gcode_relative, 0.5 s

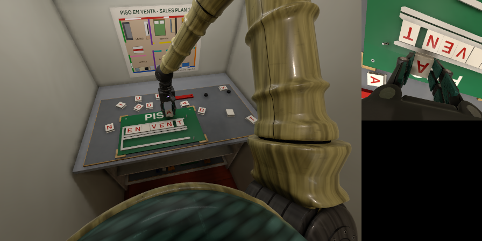R 687 -219 75, -8 0 -100, 20 98 -1, 44. Head -25 48. Camera 122 -34 648, 61 -28 -74, -42 -91 0

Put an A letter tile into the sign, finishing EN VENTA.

G91 G1 X-65.3 Y-77.3 Z1.2 A-0.6 B-4.1 C-1.1 S39.4
